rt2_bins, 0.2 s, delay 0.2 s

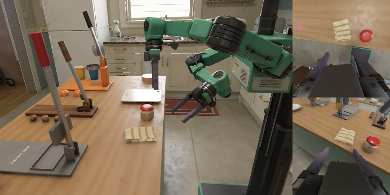R 398 170 70, 75 40 -53, 47 -88 0, 80. L 495 162 192, -4 30 -95, 13 -94 -30, 80. Camera 445 932 485, 10 -91 -41, -99 -10 -2

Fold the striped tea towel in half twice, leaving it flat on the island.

1 128 128 128 128 128 128 1 128 128 128 128 128 128 0
